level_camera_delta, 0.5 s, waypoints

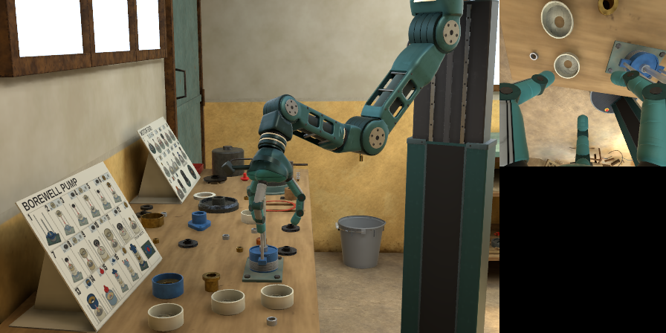R 40 385 1305, 1 100 1, 41 -1 91, 88, tips 0 -52 153, 45 26 153, -45 26 153. Base. Camera 565, 0 20 98, 100 2 0

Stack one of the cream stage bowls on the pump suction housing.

R510602458499500501501t500500500i500501500m500500500 B500500500
